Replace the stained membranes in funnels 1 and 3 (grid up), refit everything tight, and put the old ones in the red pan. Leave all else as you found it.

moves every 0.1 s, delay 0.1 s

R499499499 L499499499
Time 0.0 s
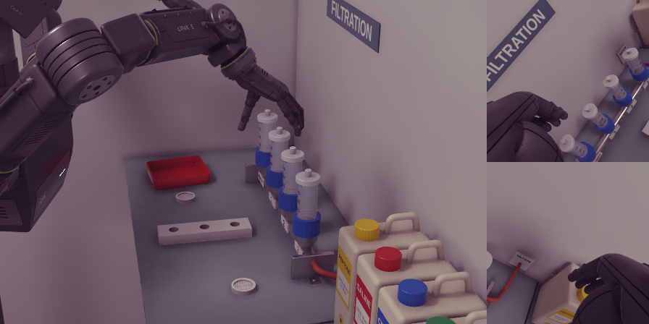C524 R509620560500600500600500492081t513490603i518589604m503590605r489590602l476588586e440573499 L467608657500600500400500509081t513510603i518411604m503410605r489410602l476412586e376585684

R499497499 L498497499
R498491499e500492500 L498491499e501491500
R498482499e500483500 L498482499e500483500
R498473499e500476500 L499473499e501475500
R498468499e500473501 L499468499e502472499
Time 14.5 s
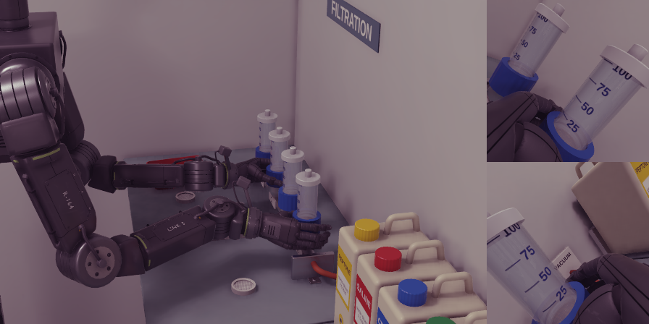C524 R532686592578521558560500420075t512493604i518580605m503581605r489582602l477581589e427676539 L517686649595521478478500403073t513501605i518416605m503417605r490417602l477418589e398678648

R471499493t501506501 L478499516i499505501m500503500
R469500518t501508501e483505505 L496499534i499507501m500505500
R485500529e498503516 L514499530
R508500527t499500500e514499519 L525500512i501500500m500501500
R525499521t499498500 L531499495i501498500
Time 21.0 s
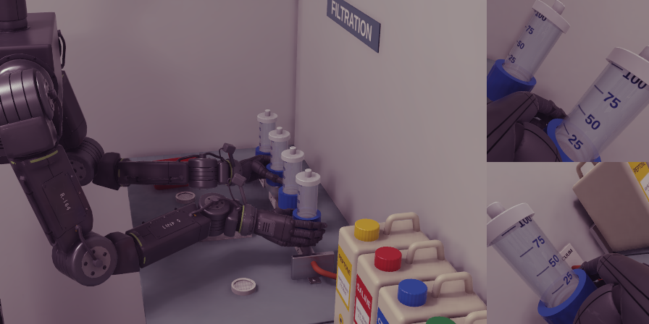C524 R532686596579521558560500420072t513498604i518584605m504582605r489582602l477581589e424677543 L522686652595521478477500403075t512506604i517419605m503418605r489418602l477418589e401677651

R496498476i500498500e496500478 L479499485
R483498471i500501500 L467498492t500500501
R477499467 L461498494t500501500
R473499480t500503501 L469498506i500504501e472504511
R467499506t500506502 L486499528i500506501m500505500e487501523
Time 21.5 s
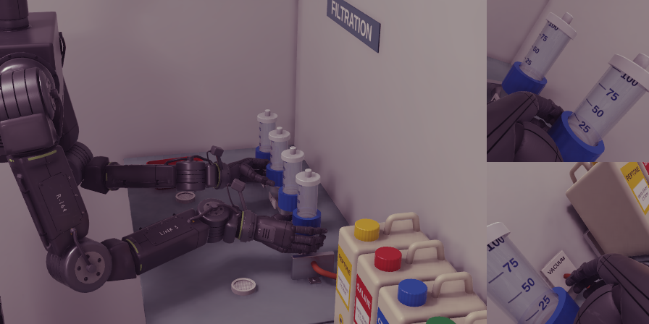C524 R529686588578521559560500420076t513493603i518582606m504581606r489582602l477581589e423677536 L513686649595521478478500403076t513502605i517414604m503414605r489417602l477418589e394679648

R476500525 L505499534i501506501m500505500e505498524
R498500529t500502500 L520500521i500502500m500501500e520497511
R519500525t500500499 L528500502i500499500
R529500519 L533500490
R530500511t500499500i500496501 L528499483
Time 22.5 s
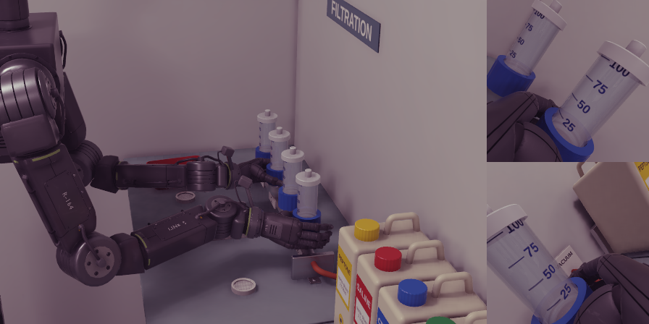C524 R533686593578521559560500420074t512494604i518580606m504581606r489582602l477581589e426676541 L519686649595521478478500403072t513502605i518416605m503419605r489418602l477418589e400678647

R473499480t500505502 L469498506e472504511
R467499507t500507502 L486499528i500505501e487500523
R476500526 L505499534i500506502m500505501e505498524
R498500530t500501500 L520500521i500502501m500501501e520496511
R519500524 L528500502i500499500
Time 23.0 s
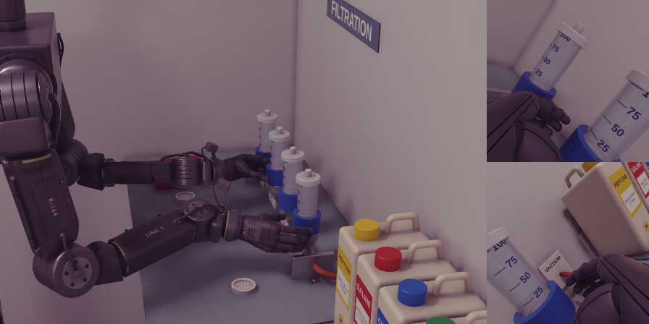C524 R523686591578521558560500420070t513499605i518582606m504581606r489582602l477581589e418678536 L512686655595521478477500403071t512503605i518419606m503419605r489418602l477418589e391679653

R529500519i500499500 L533499490i500499499m500499500
R530500510 L528499482
R527499497i500495501 L514499476t501494502
R515498485t500499500i500495501 L496499478t501494501
R497498476i500499500 L479499486
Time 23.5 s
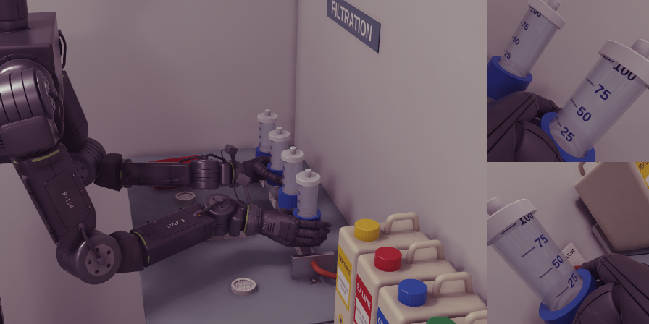C524 R534686596578521558560500420071t513498605i518581606m504581606r489582602l477581589e426676544 L523686650595521478477500403072t513503605i518419605m503418606r489418602l477418589e402677649

R483498471t500501500e485503473 L467498493t500500499e472506501
R478499466e481503468 L461498494t500502500e466506504
R477499475t501506501i500501500 L468499500i500503501
R476499492t501507501 L481499511i500506502m500505500
R480499506t501507501 L493499517i500507502m500506500
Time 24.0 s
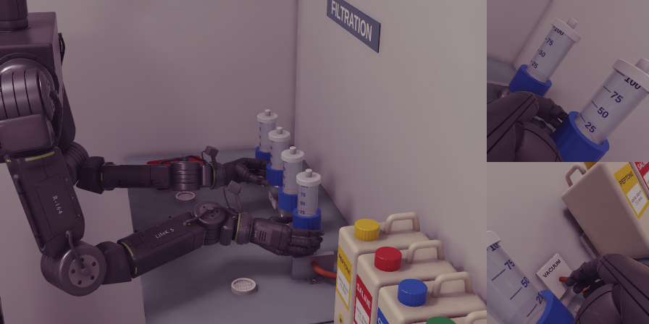C524 R528686586578521558560500420074t512495604i518581605m504581606r489582602l477581589e421677534 L511686649595521478477500403076t513503605i518415604m503415605r489418602l477418589e391679649

R487500509t500502500 L499499516i500506502m500503500
R494500507500500499500t500499500 Li500501500m500501500
Li500499499m500499500
Li500498499
hold
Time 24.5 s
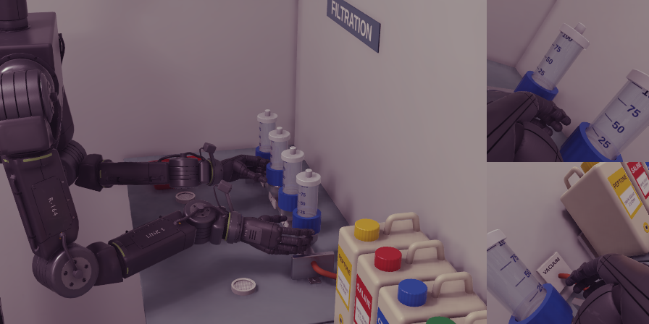C524 R524686588578521558560500420071t513498605i518582605m504581606r489582602l477581589e417678535 L510686653595521478477500403071t513503605i518420605m503419605r489418602l477418589e390679652

L499499501i500499500
L502500511
R499499500 L507500519
L516500512
L524500498
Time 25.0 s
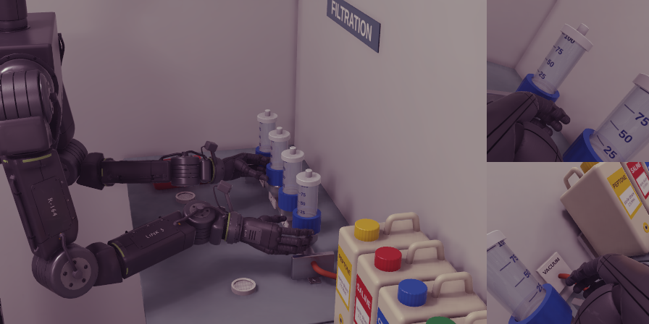C524 R524686588578521559560500420071t513497605i518582605m504581606r489582602l477581589e417678535 L512686657595521478477500403072t513503605i518419605m503419605r489418602l477418589e390679653

L530499488
L532499485t500494501e534494489
L521499485t500493501e523495491
L502500487t500493501
L475499496t500494501
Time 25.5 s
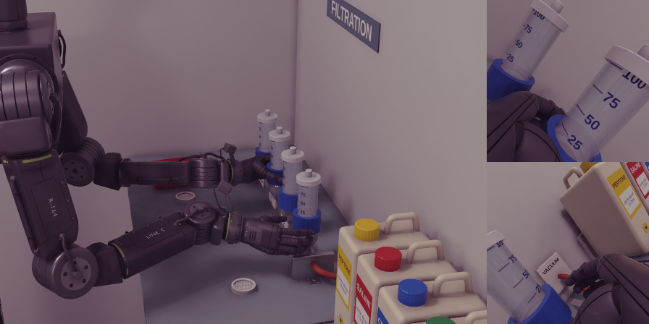C524 R524686588578521558560500420071t513497605i518582605m504581606r489582602l477581589e417678535 L522686652595521478477500403074t512505604i518419605m503418605r489418602l477418589e401677650

L456499504
L460498506t500501500
L476499504t500502500
hold
hold
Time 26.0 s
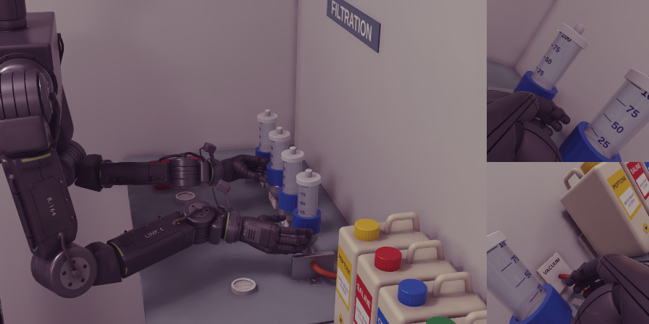C524 R523686588578520559560500420071t513497605i518582605m504581606r489582602l477581589e417678535 L510686653595521478477500403071t512502605i518419605m503418605r489418602l477418589e390679651

hold
hold
R499493498497496501500 L493490503503502502500e496500514
R500487495494492503500 L488481505507505505500e494498531
R502480493490488505500 L484471506511509509500e493494545
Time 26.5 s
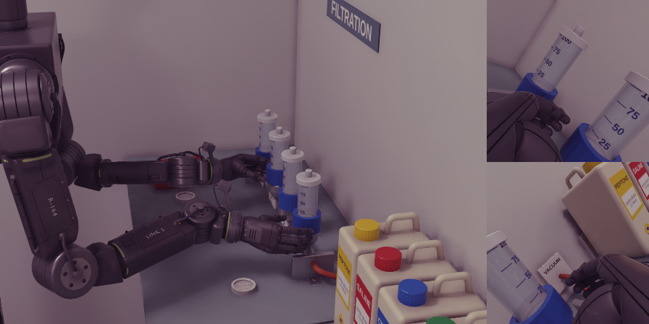C524 R524685588577522560561499421071t513497605i518582605m504581606r489582602l477581589e417678534 L509684653595522477476501403072t512503605i518419605m503418605r489418602l477418589e389679652

R502475492488485506500 L483465506514511511500e495490551
R503472492486483506500 L485462504516513512500e501486553
R503472492484482507500 L488461502517513512500e507483552
R503472492483482507500 L492463500517514512500
R503472493483482507500 L495465499517514512500
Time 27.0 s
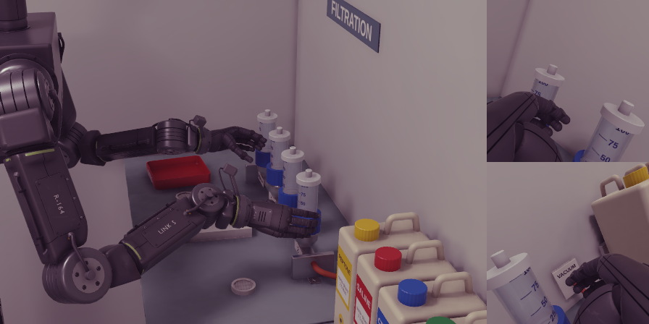C524 R525676585560540569577492437071t513497605i518582605m504581606r489582602l477581589e427671518 L503671655585542470460516410072t512503605i518419605m503418605r489418602l477418589e388675672

R503473494483483508500 L498467499516514512500
R503473495482484508500e538457468 L500469498516514512500
R503473496482485507500 L503471497516514513500
R504474497481485507500 L505473496516514513500
R504475498481485507500 L507475496516514513500e535468528
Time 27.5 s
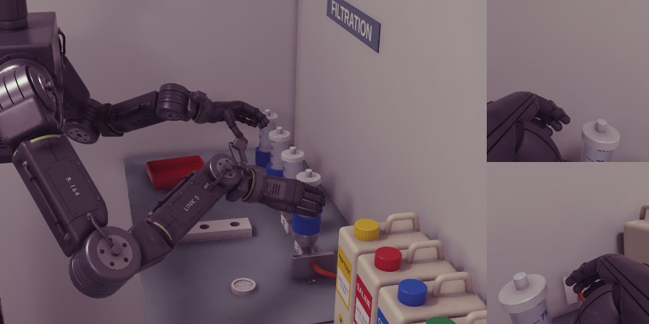C524 R526665583539563567590487459071t513497605i518582605m504581606r489582602l477581589e442656503 L503659654569564467440526424072t512503605i518419605m503418605r489418602l477418589e397666688

R504476500481485507500 L508477496516514513500e536466525
R504477502481486506500 L509480496515514513500e535467520
R503479504480486506500 L511482496515514514500
R503480506480486506500 L512484496515514514500
R503482507480487505500 L513486495515514515500e535468506
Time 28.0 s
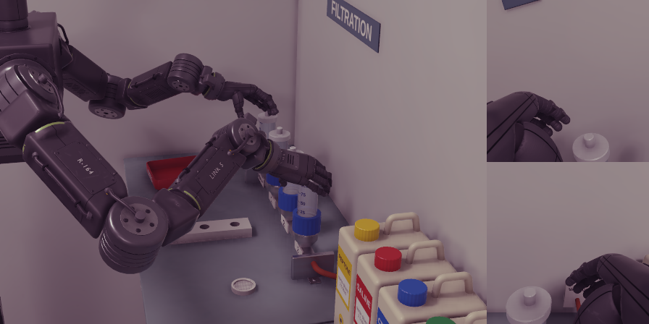C524 R527657583520583553598487483071t513497605i518582605m504581606r489582602l477581589e454642501 L507651653549582471421527445072t512503605i518419605m503418605r489418602l477418589e411653697

R504483508479487505500 L513489495515513515500e535461508
R503485510479487504500e527473518 L513491496514513515500e534456508
R503487513479487504500e528467519 L514494497514512516500e532454506
R502488514479487504500e527462519 L514496498514512516500e531455502
R502490515479487504500e526460521 L514498498514511516500e530455498
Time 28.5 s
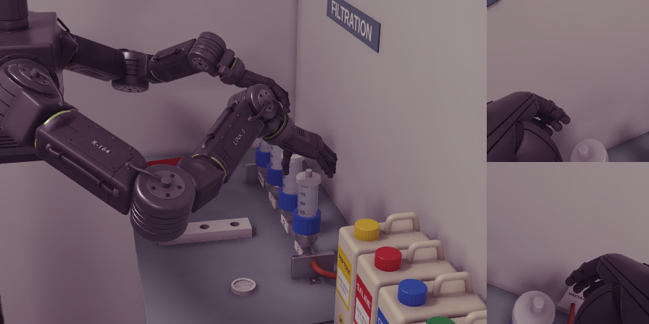C524 R529652587507596528600492504071t513497605i518582605m504581606r489582602l477581589e465631507 L512648651524595483408518466072t512503605i518419605m503418605r489418602l477418589e425638700

R502492516480488503500e524460523 L513500499513511516500e528457495
R502494515482489503500e520464523 L512501499512509515500e525464491
R502495513485491502500e515469521 L510502500510508512500e520471491
R501496508490494501500 L506501500506505508500e513481493
hold
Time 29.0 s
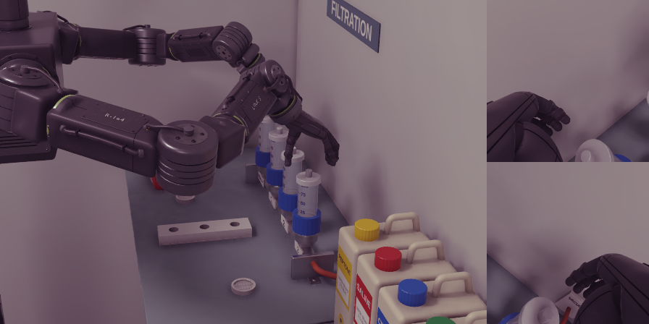C524 R530650592500600503598499522071t513497605i518582605m504581606r489582602l477581589e474616516 L517649651502600498402502481072t512503605i518419605m503418605r489418602l477418589e436621698

hold
R498499500
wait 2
Lt500501500
Lt500502500i501498500m500499500r500506500l500501501
Lt500505499i501495499m501496500r500528494l501513504
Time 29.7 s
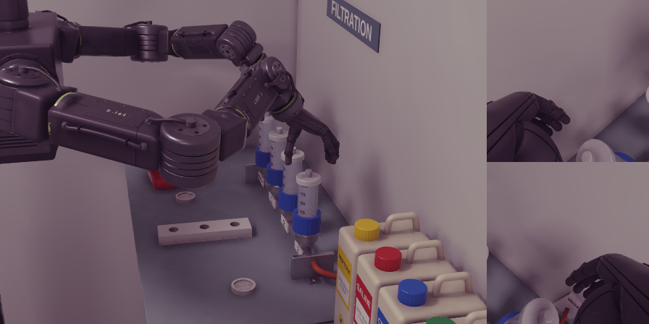C524 R530649593500600500597500523071t513497605i518582605m504581606r489582602l477581589e475613518 L517649651500600500402500482072t512503605i518419605m503418605r489418602l477418589e438619697

Lt500506499i502495500m502493500r502544474l505540496
Lt500506499i501496500m502493500r502538461l506548474
Li501497499r502518462l504531459
Lr501504479l501509469
hold
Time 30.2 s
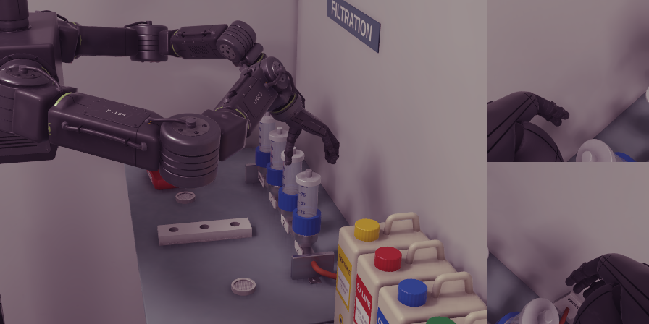C524 R530649593500600500597500523071t513497605i518582605m504581606r489582602l477581589e475613517 L517649651500600500402500482081t512510603i519412605m505411605r491465570l482466575e438619697

Ll500498496
Rt500499500m500501500 Lr500500499l500499497
Rt500498500i501502500m500502500r500494500l500499500
Rt500495500i501505500m501504500r501472494l501484503
Rt500494499i502506499m501506500r502456475l505460494
Rt500495499i501505499m501506500r502462461l505454472
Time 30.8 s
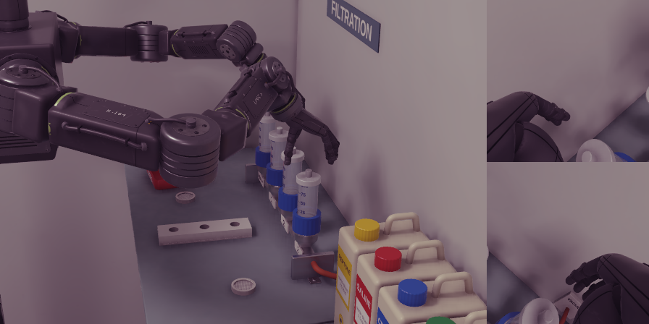C524 R530649593500600500597500523076t512495604i518584605m504583606r490571601l477576591e475613517 L517649651500600500402500482081t512511603i520414605m505410605r492466556l482467550e438619697

Rt500497499r502481465l503472459
Rl501492471
Rl500502488
Rr500500495l500501495
R499503500t500510501i500495501m501495499e501498502 L499503499t500490501i500504500m500506500
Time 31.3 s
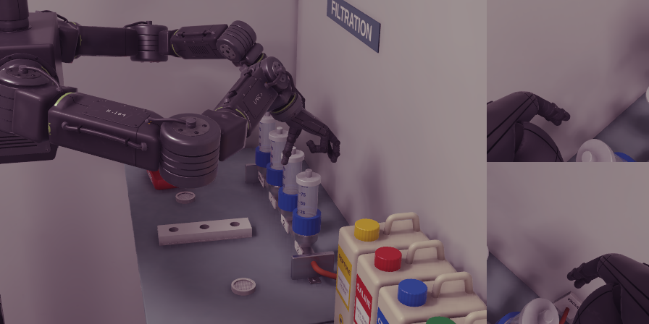C524 R530649593500600500597500523081t513490603i520589604m505589606r492533559l482532553e475613517 L517649651500600500402500482081t512511603i520414605m505410605r492466556l482467550e438619697

R499510500i500489501m501489499e501496500 L499511499i500508500m500511500e499498501
R499520500t500508501i500494501m500490500e501495500 L499520499m500511500e500493502
R499529500t500504500i500496500e501496500 L499529500t500496500i501501499m500505500e499492503
R499532500t500504500m500499500e500502501 L499533501i501500499m500502500e500493502
R499531499t500511501i500495501m500497500r500501499l501500499e500507502 L499531501e500498500
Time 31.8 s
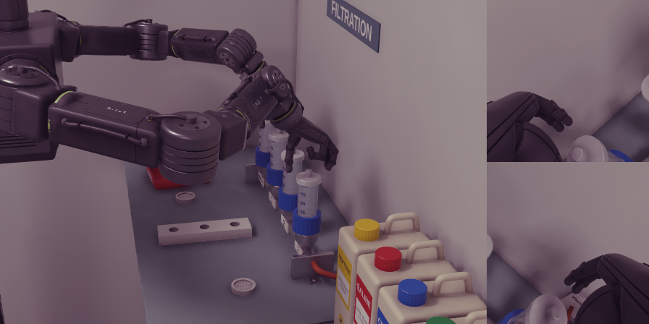C524 R530655593500600500597500523067t513500604i519581606m505578605r492533556l482533550e476612517 L518655651500600500402500482066t512501604i520422606m505421605r492466556l482467550e437617698

R499525499t500505500i501497500m500495500r500501500l501500500 L498524500t500493500i500504500m500506500e501501499
R499516499t500508500i500492500m500490500 L498515500t500488500i500509500m500511500
R499508500t500509499i500492499m500488500l500500501 L498508500t500487500i500512500m500512500
Rt500510500i500490500m500488500 Lt500488500i500511500m500512500
Rt500510500i500489500m500489500 Lt500490500i500512500m500511500
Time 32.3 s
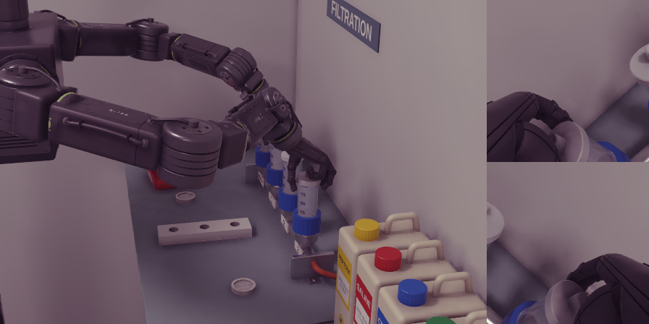C524 R530665593500600500597500523046t513511605i520571606m505568605r492534555l482533550e475615517 L518665651500600500402500482046t512489604i520431606m505432605r492466556l482467550e437617698

Rt500498500i500489500m500498500 Lt500497500i499502500m500502500
Rt500506499i500499500m500498499r500500499l500500499 Lt501489498i499503499m500504498r500500498l501500498
Rt501515497i499499499m500495498r500500497l500500498 Lt502482496i499505498m500506497
Rt501517497l501500498 Lt501487498i499504499m500506498r500500497l501500498
Rt501516497i499493499m500491498l501500498 Lt501486497i499508499m500509498l501500498
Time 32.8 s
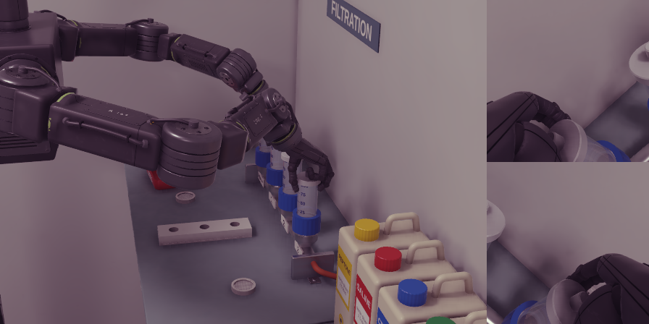C524 R530665593500600500597500523036t512515604i520565606m505563605r492534554l482533549e475615518 L517665651500600500402500482036t513484604i520436605m505436605r492466554l482467549e437617698

Rr500500498l501501498 L499499499r500500498
Rt501514497r500500498 Lt500486497r500500498l500500498
Rr500500498l500500498
R498498500 L499497500r500500498l500500498
R498495500t501515497r500500498l500500498 L499493500
R499488500 L499485500r500500498l500500498
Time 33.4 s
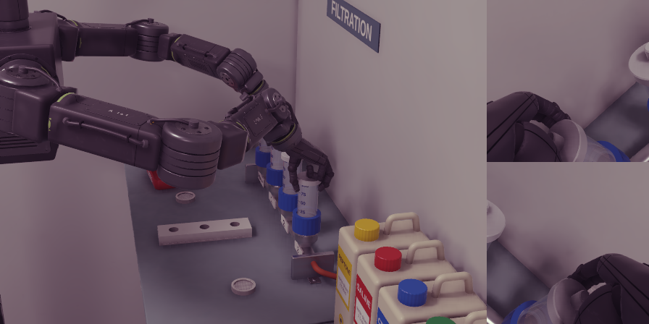C524 R530665593500600500597500523035t513516604i520565606m505563605r492534551l482533545e475615518 L518665651500600500402500482035t513484604i520437605m505436605r492467550l482467545e437617698

R498479500 L497476499e502486501
R496469500r500501498l500501499 L495467499500499500500e502473503
R489466500500499500500e501480496 L486466499501496500500r500499499l500499499e500465505
R479470501500497500500t501516497l500501499e500474493 L474472499501491500500t501483497i499508499m500510498e496462507
R465481503500495500500t501518496i499491499m500490497r500501499e498472490 L462486498500488500500t501481495i499509498m500511497e492466509
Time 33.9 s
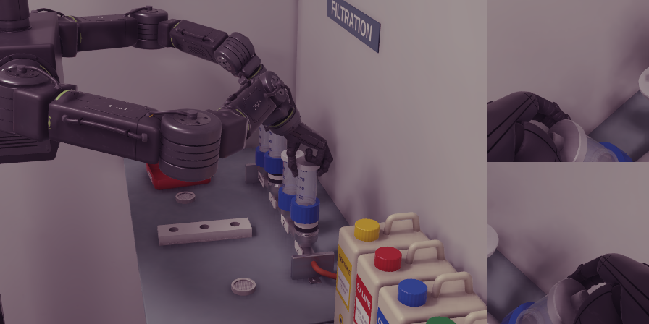C524 R528655593500600500597500524035t513516604i520565606m505563605r492535548l482534544e476611517 L515654651500600500402500480035t513484604i520437605m505436605r492466548l482466543e437610700

R453494505500493500500t501520495i499490498m500488496e496481489 L454504498500487500500t501479495i499510498m499512497r499499499l500499500e489471511
R446508505500492501500t501521494e495494488 L453522500500490500500e489477510
R443518505500491501500r499501499e495505489 L458537503500495501500r500499499e490489509
R444525504500491501500e495511491 L467548507500502501500r500499499e489505509
R446530504500490501500 L475554510500509501500e487517512
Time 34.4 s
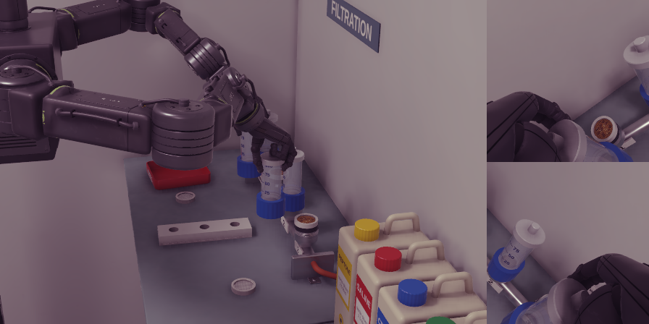C524 R509656595501600500594499534034t513516604i520564605m505562605r491536547l482535543e474604512 L499660651501600500406501467035t513484604i520437605m504437605r492465547l482465543e433599704

R447534503500490501500e497513496 L482553512500513501500e484525513
R448535503500489501500e496521497 L486546513500515501500
R448536503500489501500e496524498 L490534511500513500500
R449537502500489500500e496527501 L493520507
R453534502500490500500 L497508502
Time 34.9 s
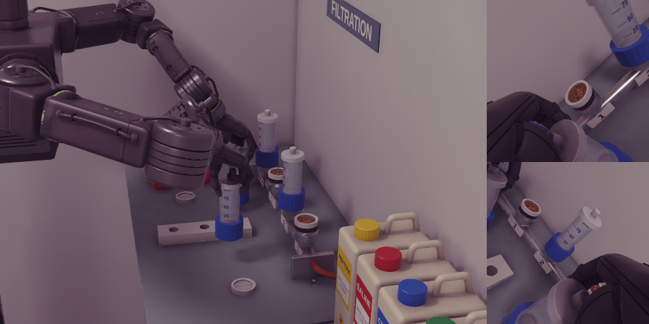C524 R488670596500600500588500547034t513516604i520564605m505562605r491536547l482535543e472612509 L492679656500600500401500484035t513484604i520437605m504437605r492464547l482465543e427607709

R458530501500491500500
R468522501500493501500
R481512500
R491505500
hold
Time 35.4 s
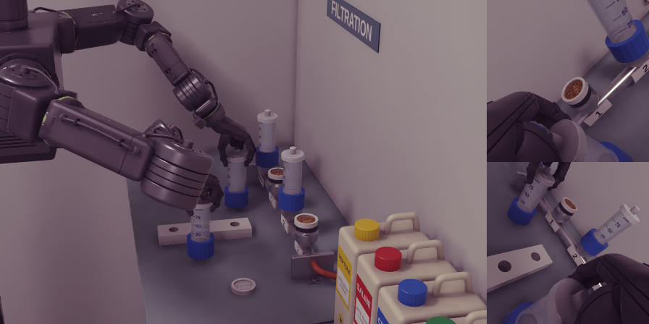C524 R474680596500600500583500556034t513516604i520564605m505562605r491536547l482535543e471620510 L492680656500600500401500485035t513484604i520437605m504437605r492464547l482465543e426608709

Lt500479495r500499500
hold
hold
hold
hold
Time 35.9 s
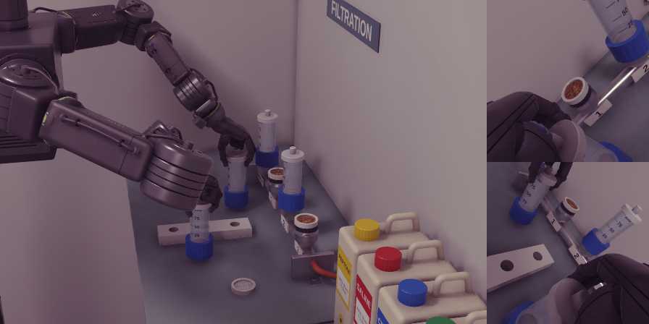C524 R474680596500600500583500556034t513516604i520564605m505562605r491536547l482535543e471621510 L492680656500600500401500485035t512484604i520437605m504437606r492464547l482465543e426608709

R500499499
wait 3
R499506499 L499505500
R499512499 L499511500
R499517500 L499517500
R498520500 L499519499
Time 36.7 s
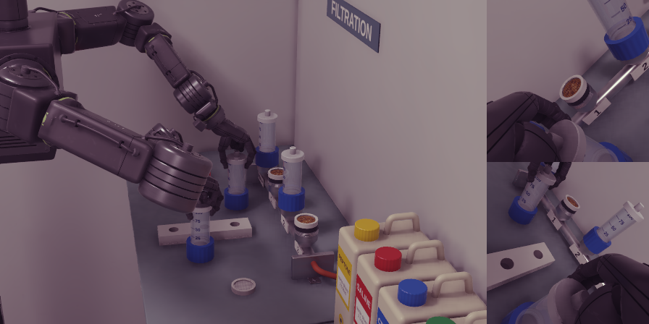C524 R474683596500600500583500556034t513516604i520564605m505562605r491536547l482535543e471621510 L492683656500600500401500485035t512484604i520437605m504437606r492464547l482465543e426609709

R499520499 L499519500
R498519499t501516497i499493499m500491498 L498518499t501484496i499507499m501509497
R499514499t500505499i500498499m500497499 L498514499t500495499i500502500m500503499
R499510500t500499500i500501500m500501500e500503502 L499509499t500501500i500499500m500499500
R499506500t500499500i500501500m500501500e501500502 L499505500t500501500i500499500
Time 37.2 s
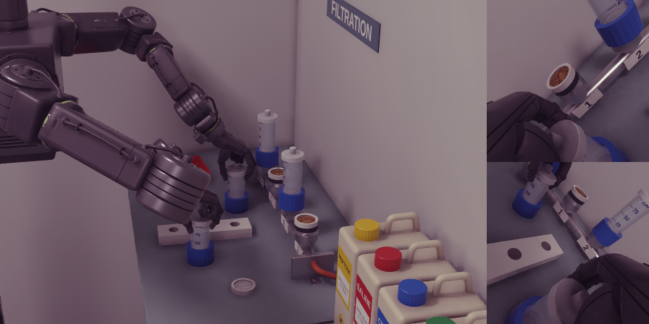C524 R474690596500600500583501556036t513515604i520565605m505563605r491536547l482535543e469626511 L492690656500600500401500485036t511485604i520437605m505436605r492464547l482465543e427613708

Rt500499500i500502500m500502500 L499502500t500501500i500498500m500498500
Rt500498500i500502500m500502500 Lt500502500i500498500m500498500
Rt500494500i500505500m500506500r500499501l500500501 Lt500506500i500494500m500495500r500501501l500500501
Rt500489500i500510500m500510500l500499503 Lt501510500i500490500m500491500r500500503l500501503
Rt500491500i500507500r500498505 Li500492500r500501504
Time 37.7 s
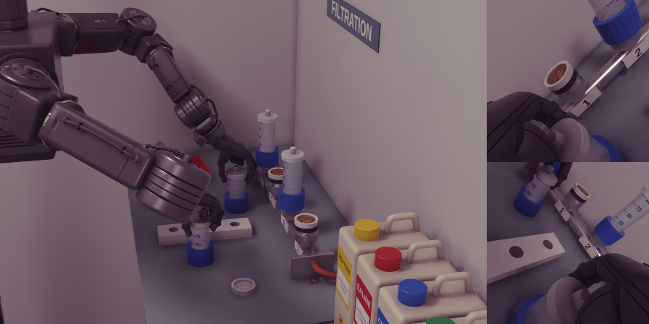C524 R474692596500600500583501556046t513510604i520570605m505568605r491536547l482535544e469626511 L492691656500600500401500485046t511490604i520431605m505431606r492464548l482465544e427614708

R499498499t500495500r500499503l501499504 L499498499l501501504
R499497499r500499506l501499503 L499495499t500501500i500499500r500502503
R499491500t500497500i500502500m500503500l501499503 L499488500t500503500i500497500m501497500r500501504l501501502
R499484499 L499479499r500501503l500501502
R501474497500501500500 L499469493500502499500e501482502
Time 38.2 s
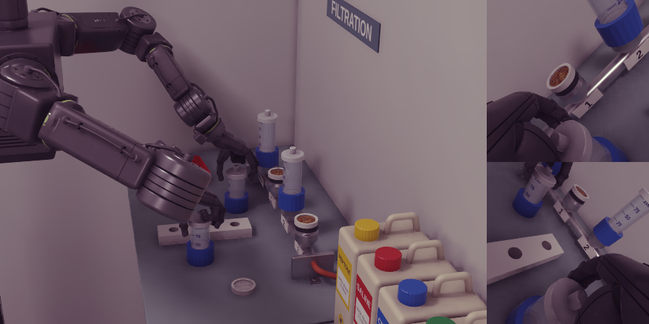C524 R474690596500600500583500556061t512502604i520576605m506576605r491534554l482533549e470626511 L492689656500600500401500485061t512498604i520424605m505424606r492466554l482467548e427613708

R504468492500502500500r500500501l500500501 L499463485500503498500r500500501
R512473481500506501500 L499466468500507497500r500500501
R520485469499511501500 L499474452500510495500
R528504459499515501500e485491472 L501483439500514494500e528499475
R533521454499517501500e482497472 L504488432500515494500e535501468
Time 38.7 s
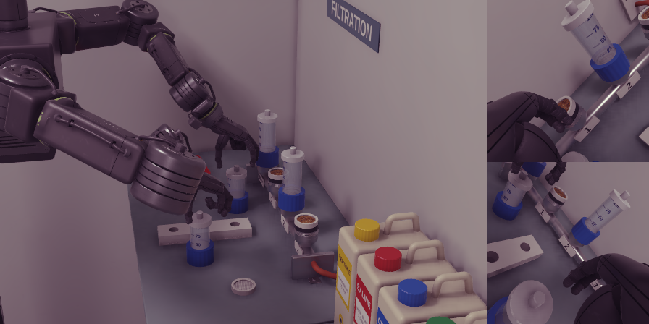C524 R479681590499600499587501549064t512501604i520577605m506577605r491534555l482533550e468620505 L492677645504600500400504494064t512499604i520423605m506423606r492466555l482467550e430608707

R535533453500518500500e481504476 L509491429500516495500e538501462
R535538455500518499500e483508481 L513493429500516496500e538502457
R531537461500516498500e487510488 L520495432500516498500e536501454
R526531468500513498500 L528496436500515500500e532500452
R517520480500508498500 L538497442500514502500e530499447
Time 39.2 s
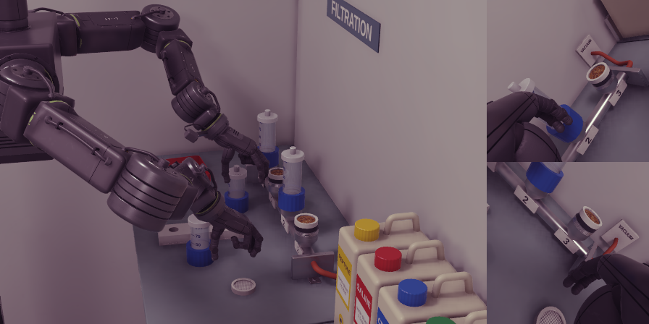C524 R493694572499600500596501527064t512501604i520577605m506577605r491534555l482533550e461621496 L498674617510600499402510516064t512499604i520422605m506423606r492466555l482467550e445608691

R508510490 L546498448500513503500e527496445
R502503497500502499500 L554499455500512504500
L558500463501510505500
L556500471501508504500
L549500479500506503500
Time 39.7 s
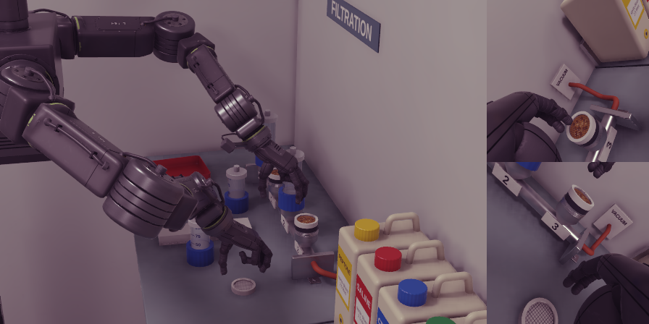C524 R497698568500600500598500521064t512501604i520577605m506577605r491534555l482533550e460623495 L517674598503600500405503532064t512499604i520422605m506423606r492466555l482467550e456607668

L532500489500504502500
hold
L505500501
hold
hold
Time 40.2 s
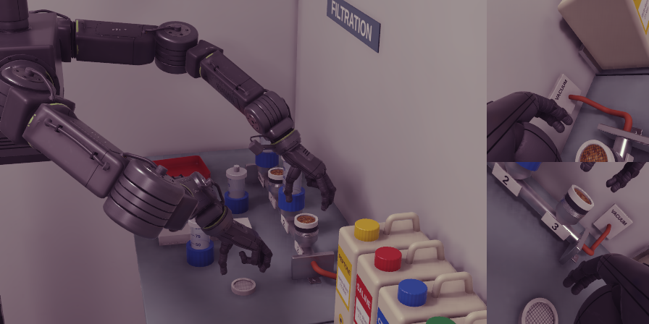C524 R497698568500600500598500521064t512501604i520577605m506577605r491534555l482533550e460623495 L530674592499600500407499538064t512499604i520422605m506423606r492466555l482467550e458610655

hold
L499499501
hold
R499499502 L499499502
hold
L499499502
hold
